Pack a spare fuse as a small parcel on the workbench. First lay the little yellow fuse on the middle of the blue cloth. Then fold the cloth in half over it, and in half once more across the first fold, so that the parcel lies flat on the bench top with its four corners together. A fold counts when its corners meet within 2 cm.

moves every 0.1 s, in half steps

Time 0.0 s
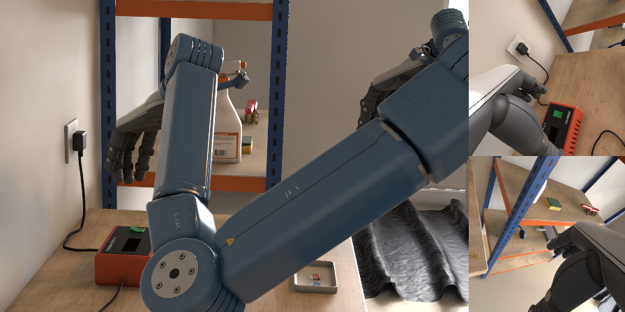C514 R594593703500600500434500575136t521485675i530648677m506649678r482650673l460647646e721565695 L469599607500600500566500425136t521515675i530352677m506351678r482350673l460353646e492604493

R502498498 L502498498
Ri499500500m500497500 L502498498
Ri497500500m500473498r500485502l500497502
Ri494500500m501438479r501441491l502469509
Ri493500499m502424446r502416458l509424494
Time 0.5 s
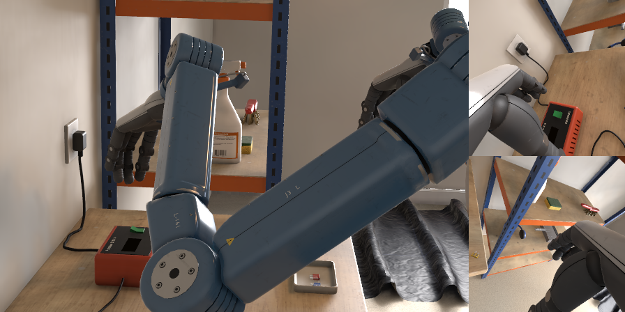C514 R594593703500600500434501575134t521485675i528648677m506631677r482640674l460644647e721565695 L469599607500600500566500425136t521515675i530352677m506351678r482350673l460353646e492603493

Rm503445439r503430425l510414454
Rm502477457r502469435l506446436
Rm501495484r501494470l501486452
Rm500499491r501500496l500501478
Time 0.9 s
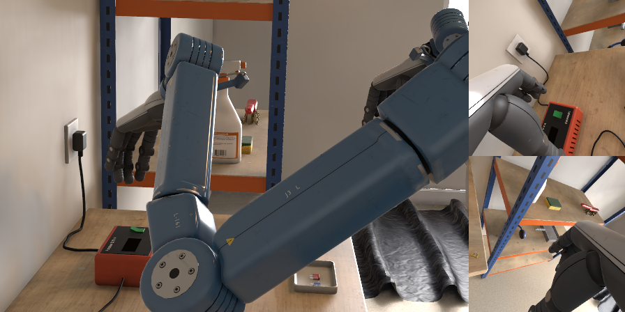C514 R594593703500600500434501575097t521484675i522643678m509562612r485557598l469554594e721565695 L469599607500600500566500425136t521515675i530352677m506351678r482350673l460353646e492603493

Rm500500494r501500497l501500494
Rm500500495r500500497l501500497 Li499500500m500502500
Rr500500497l501501498 Li497500500m500527498r500515502l500503502
Rr500500498 Li494500500m501563479r501559491l502531509
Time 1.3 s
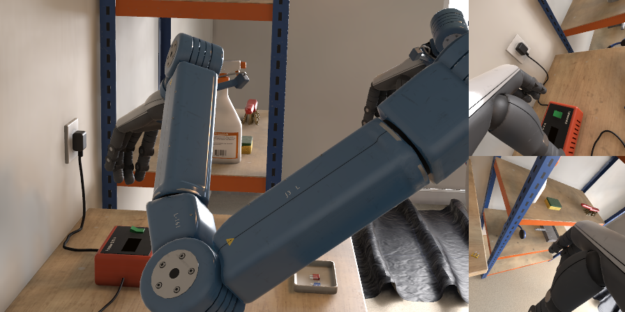C514 R594593703500600500434501575097t521484675i522643678m509562606r486556596l470555586e721565695 L469599607500600500566500425136t521515675i529352677m506359678r482354673l460354646e492604493

Rl500501498 Li493500499m502577446r502584458l509576494
Lm503555439r503570425l511586454
Lm502522457r501532434l506554436
Lr501506466l501515450
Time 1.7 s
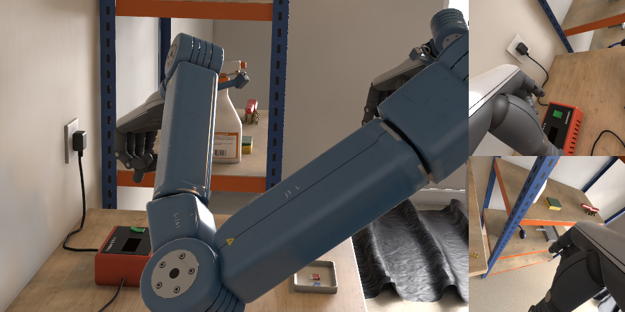C514 R594593703500600500434501575097t521484675i522643678m509562606r486557595l470556585e721565695 L469599607500600500566500425098t521516675i522356678m508436620r485443614l469443622e492604493

Lm500501491r501500492l500498478
Ri500501500 Li500499500m500500494r501499497l501498492
R494502494t500503501i500498500 Lt500497501i500502500
R484506489500498500500t500507501i500495500 Lt500493501i500506500
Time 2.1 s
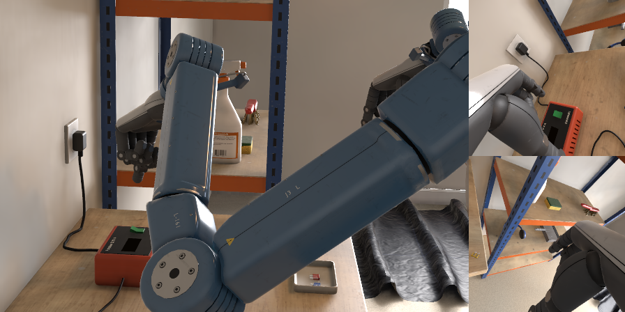C514 R594593703500600500434501575097t521484675i522644678m509562606r486557595l470556585e721566695 L469599607500600500566500425097t521516675i522356678m509438606r486443594l470445586e492604493

R467516479500494500500t500510501i500491500 Lt500490501i500509500
R447526468500492500500t500511501i500491500 Lt500489501i500509500
R432536459502490500500t500510500i500490500 Lt499490500i499509500
R424540455502488500500t500510500i500490500 Lt499490500i499510500
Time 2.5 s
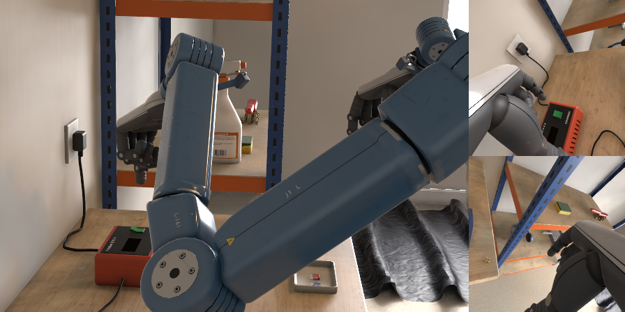C514 R583599697501600499430501571077t522498677i522631678m509562606r486557595l470556584e710572697 L469599607500600500566500425077t521502677i522369678m509438606r486443594l470444585e492603493

R422540455502488502500t500511500i500489500 Lt500489500i500511500
R424540455500490502500t499511500i499489500 Lt500489500i500511500
R428542455500490502500t499511500i499490500e428536495 Lt500489500i500510500
R434544459502490502500t500510500i500490494 Lt500490500i500510500
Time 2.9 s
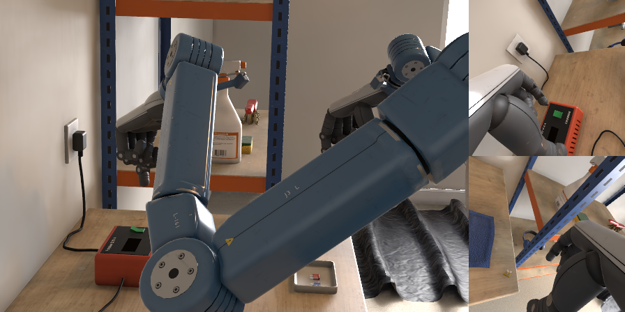C514 R566608688501600499425501566056t521512677i521617678m509562606r486557595l470556584e693581697 L469599607500600500566500425056t521488677i521383678m509438606r486443594l470444585e492603493

R449546470502492502500t500509498i500489487 Lt500490500i500511500
R469548481500496502500t500509493i501490482 Lt500490500i500511500
R486548489500498504500t501510486i502491485 Lt500490500i500511500
R498546496t501508485i502492492 Lt500490500i500511500
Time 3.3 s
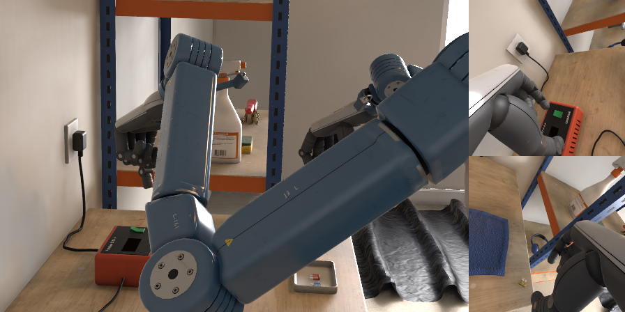C514 R558618684501600500422501563038t521523672i522603662m509562606r486557595l470556584e687587694 L469599606500600500566500425040t521477677i521395678m509438606r486443594l470444585e492603493

R504536500t500503492i501496497 Lt500490500i500506500
R504526500t501504491i501497499 Lt501500500i500502500
R502512500t501504494i500497500 Lt501487498i501515497m500500498r500500498l500500498
R502504498i500497500 Lt500499500i499502500m500500499r500501500l500500499
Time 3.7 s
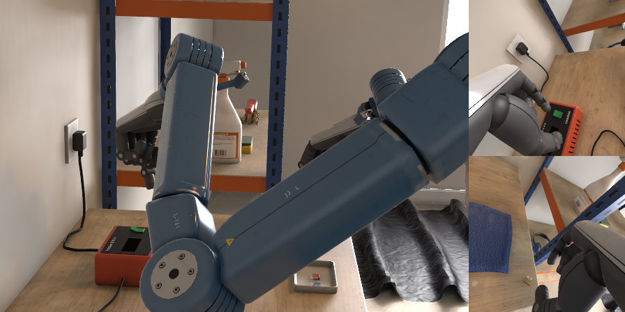C514 R558625684500600500422500562027t523531658i524597657m509562605r486557595l470556584e689590693 L469599606500600500566500425028t522469677i522402678m509438606r486443594l470444585e492604493

Rt501503498 Lt499496500i499499500m500500501r500500501
Rt500503499 Lt499500501m500500501
Rt500503500
Rr500500499 Lt500499500i500499500
R502498500t501504499i501496498m500500499r500501498l501500499
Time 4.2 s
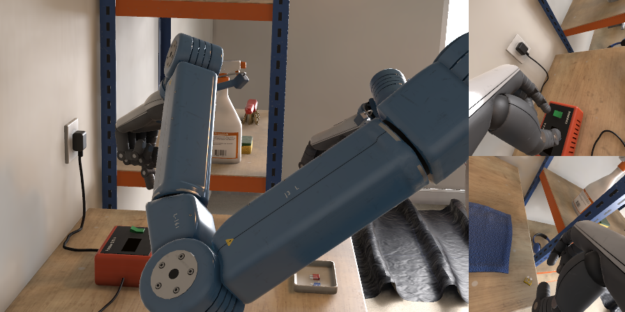C514 R558625684500600500422500562022t523535655i524595657m509562605r486557595l470556584e689590693 L469599606500600500566500425021t521463677i521404678m509438606r486443594l469444584e492604493

Rt501502500i500500499m500500501r500500499l501500500
Rt501502500m500500501
Rm500500501
Ri500500501
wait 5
R504496498 L504496498
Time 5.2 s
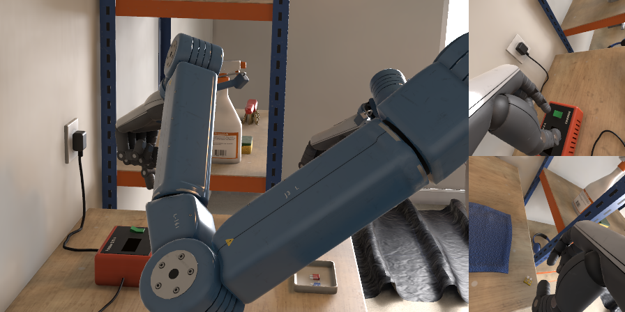C514 R558625684500600500422500562018t524539655i524595657m509562606r486557594l470556584e689590693 L469599606500600500566500425021t521463677i522404678m509438606r486443594l469444584e492604493

hold
L504496498
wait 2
R502500500
R502508498500498500500
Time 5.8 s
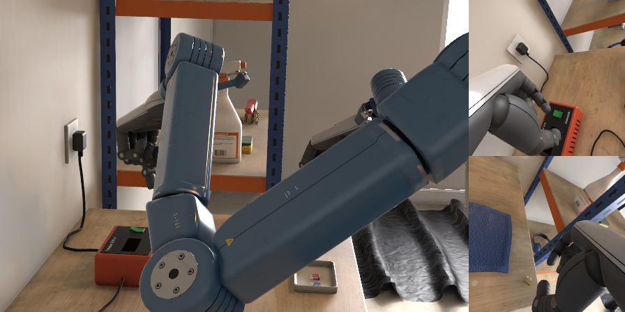C514 R558625684500600500422500562018t524539655i524595657m509562606r486557594l470556584e689590693 L469598606500600500566500425021t521463677i522404678m509438606r486443594l469444584e492603493

R500522498
R498540498500496500500
R496554500500496500500e504514492
R498556498500496500500
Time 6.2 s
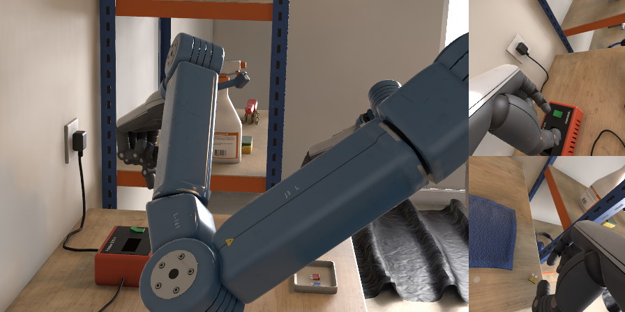C514 R557633684501600500420500560018t524539655i524595657m509562606r486557594l470556584e690592691 L469598606500600500566500425021t521463677i522404678m509438606r486443594l469444584e492604493

R500550498
R500534498
R502518498
R502506498
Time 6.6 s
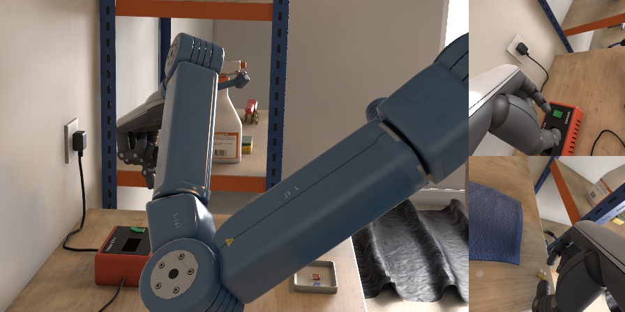C514 R557641683501600500420501559018t524539655i524595657m509562606r486557594l470556584e691595689 L469598606500600500566500425021t521463677i522404678m509438606r486443594l469444584e492604493

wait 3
R502498500
hold
R500502500
R500506500
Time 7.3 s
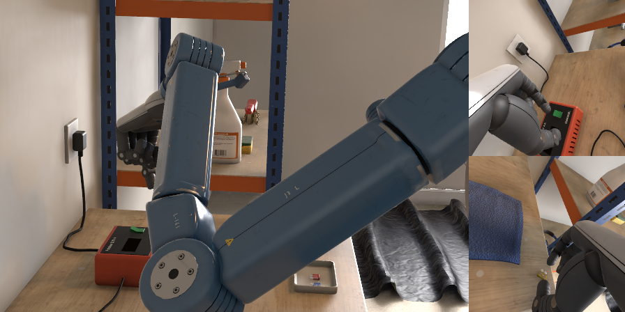C514 R557642684500600500420500560018t524539655i524595657m509562606r486557594l470556584e691595689 L469598606500600500566500425021t521463677i522404678m509438606r486443594l469444584e492604493

R502508498
R502506498
R502506500
R502508500
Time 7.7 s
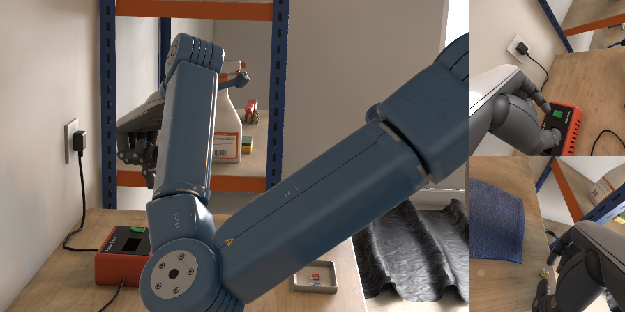C514 R557644683500600500420500559018t524539655i524595657m509562606r486557594l470556584e691596689 L469598606500600500566500425021t521463677i522404678m509438606r486443594l469444584e492604493

R504508500
R502508498
R502498498
hold
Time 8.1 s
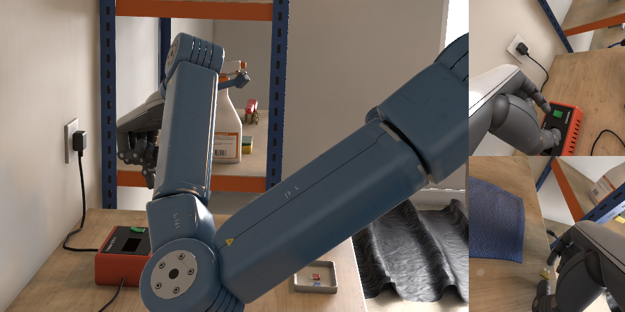C514 R557645684500600500420500560018t524539655i524595656m509562606r486557594l470556584e691596688 L469598606500600500566500425021t521463677i522404678m509438606r486443594l469444584e492604493

hold
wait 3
Rt500503500i500496500
Rt500505500i500495500
Ri500495500
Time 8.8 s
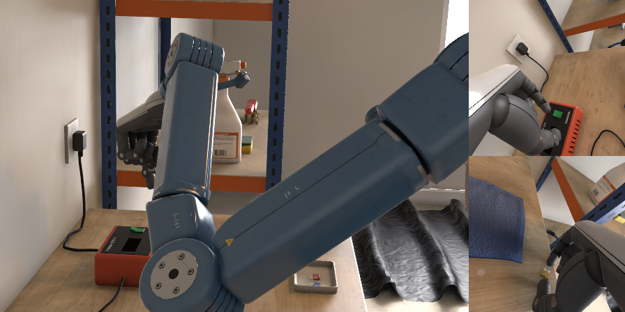C514 R557645683500600500420500560014t524541655i524592657m509561606r486557594l470556584e691596688 L469598606500600500566500425021t521463677i522404678m509438606r486443594l469444584e492604493

Ri501495500
Ri501495500
Rt500502500i501495500
Rt500503500i500495500
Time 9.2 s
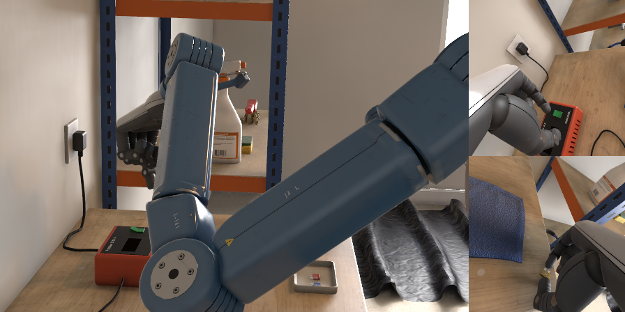C514 R557645683500600500420500560009t524544655i525587657m509561606r486557594l470556584e691596688 L469598606500600500566500425021t521463677i522404678m509438606r486443594l469444584e492604493

Rt500503500i500495500
Rt500504500i500495500
Rt500504500i501495500
Rt500504500i501495500
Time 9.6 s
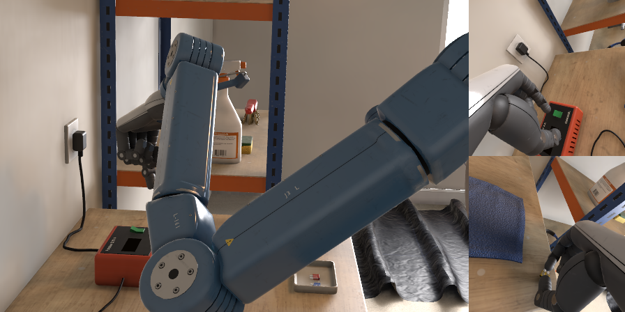C514 R557645683500600500420500560002t524548655i526581657m509561606r486557594l470556584e691596688 L469598606500600500566500425021t521463677i522404678m509438606r486443594l469444584e492604493

Rt500504500i501495500
Rt500500499i500499499
Rt501502498i500497498m500500497r500501497l500500498
Rm500499495r500500496l500500496
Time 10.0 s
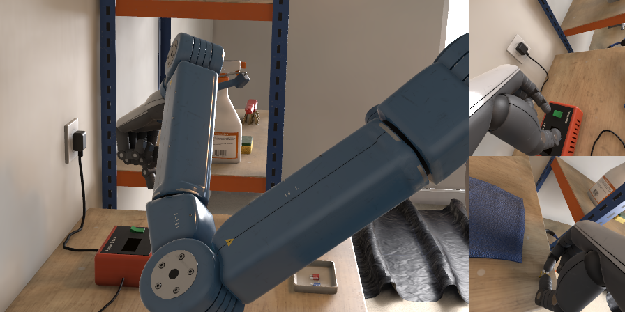C514 R557645683500600500420500560000t524549654i526579657m509562605r486557593l470556584e691596688 L469598606500600500566500425021t521463677i522404678m509438606r486443594l469444584e492604493

Rt500504499i500496499r500500496
Rm500500495r500500496l501501496
Rt501504499m500500495r500500496l501501497
Ri501496498r500501496l501501497
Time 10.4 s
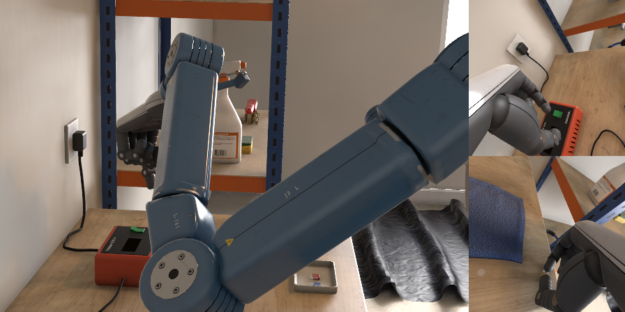C514 R557644683500600500420500559000t524549655i526579657m509561598r486557587l470557579e691596688 L469598606500600500566500425021t521463677i522404678m509438606r486443594l469444584e492604493

R504498500m500500496r500501496l500501497
R504496500
R502486500m500501497r499501497l500501497
R502474498
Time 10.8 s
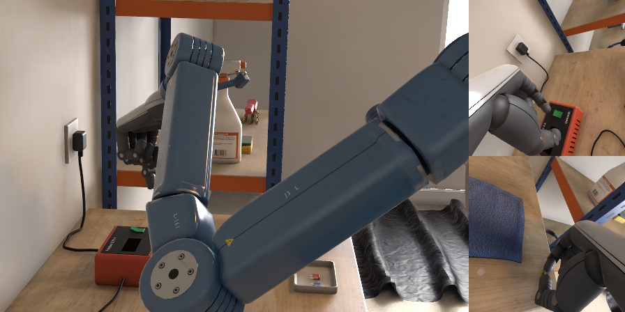C514 R557644683500600500420500560000t525549655i526578657m509561594r487558584l470558576e691596689 L469598606500600500566500425021t521463677i522404678m509438606r486443594l469444584e492604493

R498460494t500505498m500502498r499502498
R493454488500504500500
R477458473500512500500
R460472454500522500500
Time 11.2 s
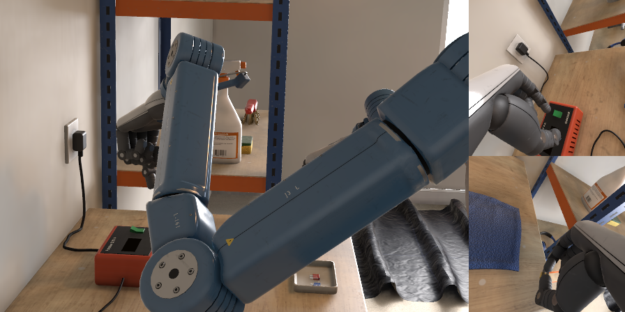C514 R554635681500600500422500563000t524549655i526578657m509563592r486559582l469558574e686595690 L469598606500600500566500425021t521463677i522404678m509438606r486443594l469444584e492604493

R445484438500530498500e389530477
R433492427500536498500e369534466
R429498421500538498500e360536454
R429500417502538498500e360534442
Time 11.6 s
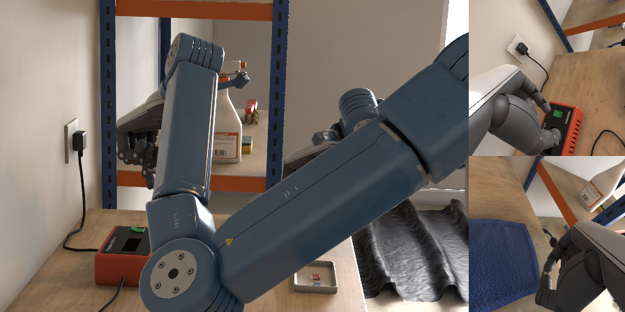C514 R541634667500600499440501580000t524550655i526578657m509563592r486559582l469558574e662603683 L469599606500600500566500425021t521463677i522404678m509438606r486443594l469444584e492604493

R433502423502536500500e370526438
R441506429502532500500
R456518446502524498500
R473530467502516500500
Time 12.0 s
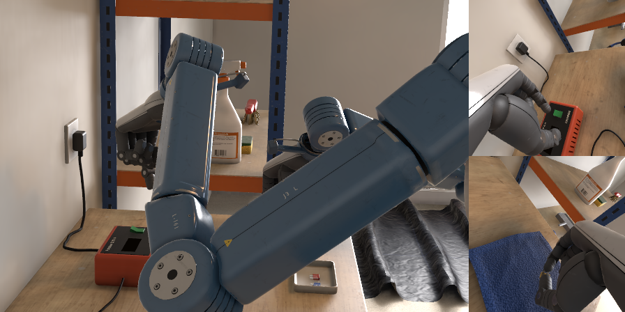C514 R529635654500600499459500591000t524550655i526578657m509563592r486559582l469558574e639608671 L469599606500600500566500425021t521463677i522404678m509438606r486443594l469444584e492604493

R489536486500508500500
R498534494
R502524500
R504514500
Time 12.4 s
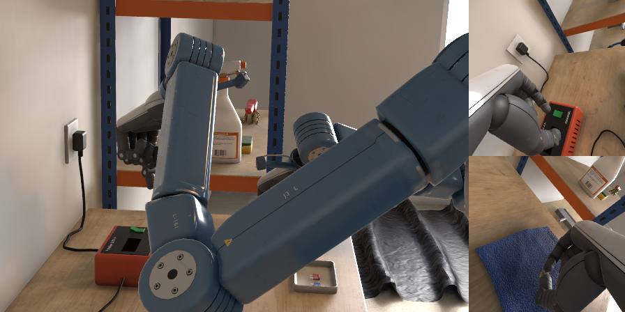C514 R526643651501600500464501593000t524550655i526578657m509563592r486559582l469558574e637611667 L469598606500600500566500425021t521463677i522404678m509438606r486443594l469444584e492604493

R502504500
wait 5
R504500500
hold
hold
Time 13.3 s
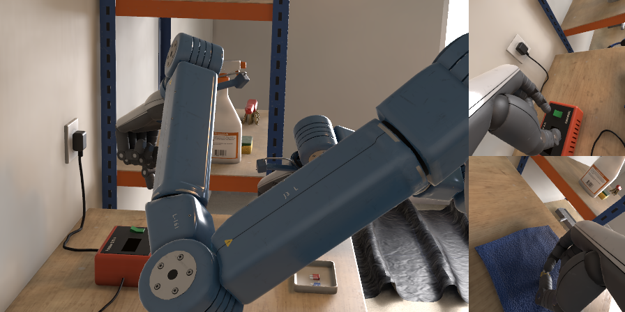C514 R526644651500600500463500593000t524550655i526578657m509563592r486559582l469558574e638611667 L469598606500600500566500425021t521463677i522404678m509438606r486443594l469444584e492604493

hold
Rt501503499i500497499r500501501l500500501
Rt500499499i499503499m500500503r500500504l500500503
Rt501495500i499510500m500499510r500499505l501499504
Rt500493501i498512500m500499507r500498510l501497508
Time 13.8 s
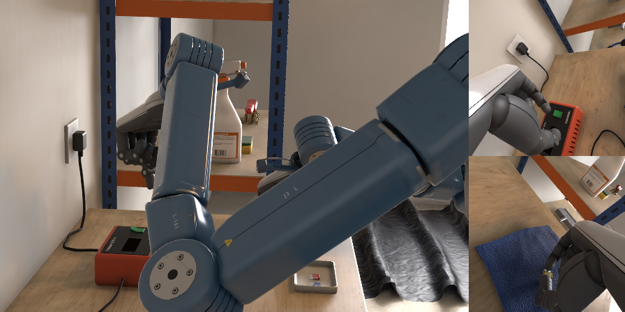C514 R526644651500600500463500593002t524548654i526582656m509563596r486559585l469558577e638611667 L469599606500600500566500425021t521463677i522404678m509438606r486443594l469444584e492604493

Rt500494501i499510501r500498508
Ri499506500m500500503r500499506l500499506
Ri499504500
Rt500499500m500500503
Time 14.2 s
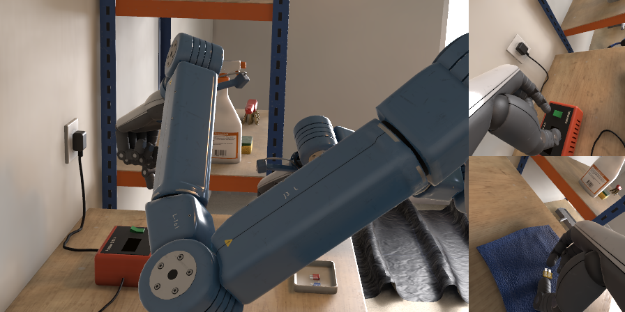C514 R526644651500600500463500593013t524543655i524593656m509562603r486557594l469556585e638611667 L469598606500600500566500425021t521463677i522404678m509438606r486443594l469444584e492604493

Rm500500503
hold
R502496502t500502500
R502494500t501507498i501494498m500500498r500500498l501500498
R504486500t501513495i502488495m500500495r500500496l501501496
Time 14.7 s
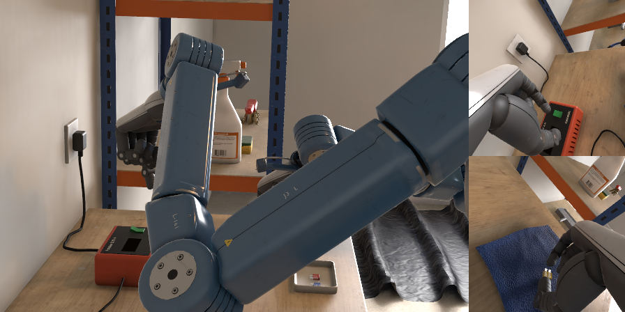C514 R526643651500600500464500593008t525547654i525590655m509562603r486557593l470556584e638611667 L469599606500600500566500425021t521463677i522404678m509438606r486443594l469444584e492604493

R504474500t502516493i503484493r500500496e492486508
R502458500t499494502i499503502m500500503r500500502l500499502e486480509
R502446500m500500503r500500503l500500502e480480509
R504448498t499487505m500500503r500500503l500500502e480482507
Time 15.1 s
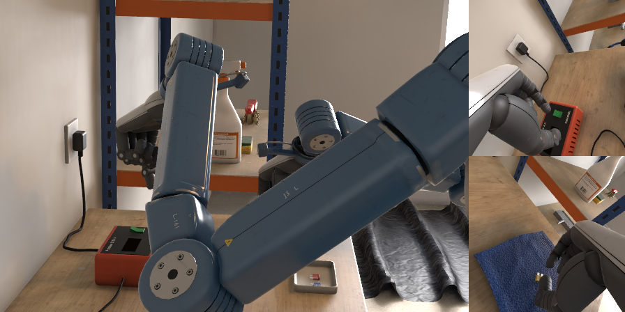C514 R526636651500600500464500593006t524548653i525588655m509562604r486557593l470556584e636608669 L469599606500600500566500425021t521463677i522404678m509438606r486443594l469444584e492603493

R502458498m499500502l500500501
R502474500
R502488500
Rl501500500
